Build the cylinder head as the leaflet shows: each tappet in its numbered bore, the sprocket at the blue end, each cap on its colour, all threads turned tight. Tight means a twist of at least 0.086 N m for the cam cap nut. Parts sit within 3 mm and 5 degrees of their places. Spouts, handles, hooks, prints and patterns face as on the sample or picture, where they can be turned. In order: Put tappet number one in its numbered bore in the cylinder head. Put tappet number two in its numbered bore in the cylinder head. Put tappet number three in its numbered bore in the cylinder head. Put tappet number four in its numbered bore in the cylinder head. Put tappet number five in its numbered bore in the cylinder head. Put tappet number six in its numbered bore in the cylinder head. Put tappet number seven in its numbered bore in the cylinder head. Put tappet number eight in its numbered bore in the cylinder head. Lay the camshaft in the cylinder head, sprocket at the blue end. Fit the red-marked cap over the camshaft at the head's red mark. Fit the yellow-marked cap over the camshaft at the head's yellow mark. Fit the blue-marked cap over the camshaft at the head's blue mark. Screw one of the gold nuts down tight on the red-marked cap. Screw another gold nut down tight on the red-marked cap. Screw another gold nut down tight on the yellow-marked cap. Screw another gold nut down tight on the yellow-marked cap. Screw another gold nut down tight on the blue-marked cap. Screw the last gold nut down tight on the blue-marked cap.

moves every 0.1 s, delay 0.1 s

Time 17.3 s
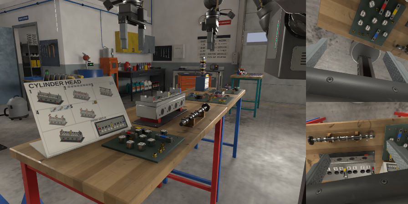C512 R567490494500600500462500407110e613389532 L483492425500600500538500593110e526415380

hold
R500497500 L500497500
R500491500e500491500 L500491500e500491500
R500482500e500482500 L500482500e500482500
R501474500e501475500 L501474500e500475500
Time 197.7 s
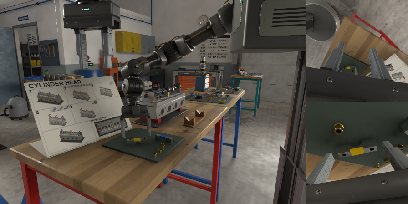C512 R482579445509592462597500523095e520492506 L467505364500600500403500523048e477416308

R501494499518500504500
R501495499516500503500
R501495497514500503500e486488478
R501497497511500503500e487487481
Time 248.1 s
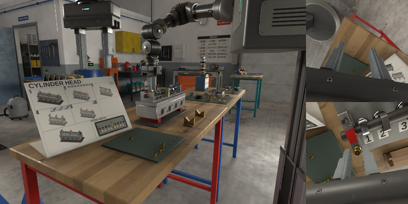C512 R498541512500600500555500584022e539439543 L467505364500600500403500523048e477416308

R501500500500434500500
R501500500500433501500e501500501
R500500500500433501500
R500500500500434500500
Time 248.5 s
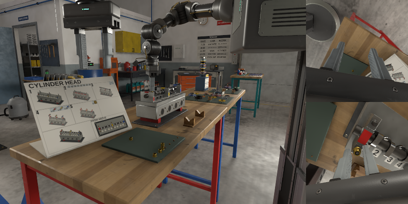C512 R498541512500600500470500596022e539439543 L467505364500600500403500523048e477416308

R500500500500434500500e500501500
R500499500500434500500
R500500500500434500500
R500500500500438500500
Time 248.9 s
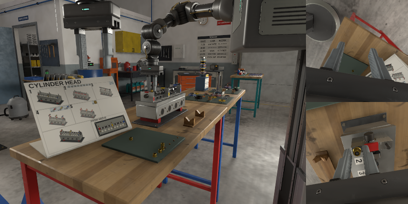C512 R498541512500600500408500539022e539439543 L467505364500600500403500523048e477416308

R500500500500458500500
hold
hold
R500500500500500500500
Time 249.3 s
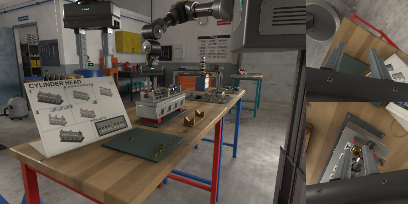C512 R498541512500600500402500481022e538437542 L467505364500600500403500523048e477416308

hold
hold
R500500500500500500478
hold
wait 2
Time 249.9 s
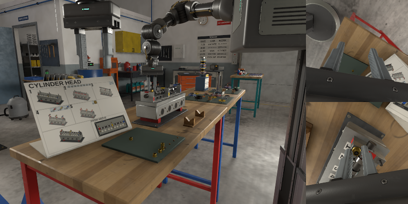C512 R498541512500600500402500481013e538437542 L467505364500600500403500523048e477416308

hold
hold
R500499499500513500500
R500500499500536500500
R500500499500557500500
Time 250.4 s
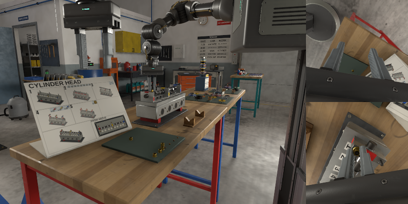C512 R498541512500600500401500485012e539438542 L467505364500600500403500523048e477416308

R500500499500565500500
R500500499500566500500
R499500499500566500500e502507502
R499500499500566500500
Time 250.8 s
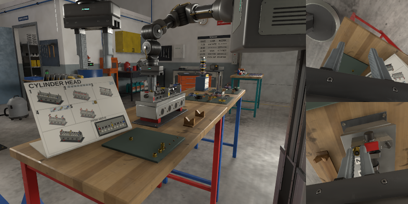C512 R498541512500600500420500559012e540441544 L467505364500600500403500523048e477416308

R499500499500566500500
R499500499500567500500
R499500499500567500500e502507502
R499500499500567501500
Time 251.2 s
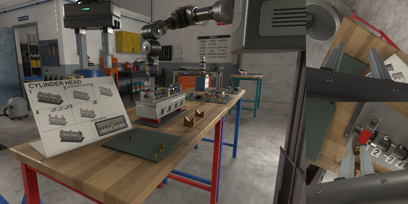C512 R498542512501600500494500600012e541445545 L467505364500600500403500523048e477416308

R499500499500565500500
R499500499500565500500
R499500499500566500500e501506502
R499500499500567500500
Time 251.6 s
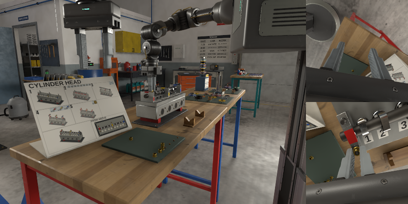C512 R498542512501600500572500569012e542448545 L467505364500600500403500523048e477416308

R499500499500567500500e500501501
R499500499500567500500e499497500
R499500499500565500500
R499500499500566500500
